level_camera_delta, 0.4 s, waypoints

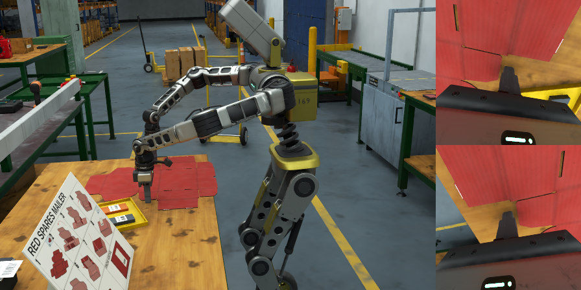R -308 702 1953, 0 100 0, 7 0 -100, 0. L -280 702 1541, 0 100 0, 7 0 -100, 0. Base. Camera 1514, -1 31 95, 100 3 0

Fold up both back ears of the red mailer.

R500502489 L499501510501500500500 B500500500
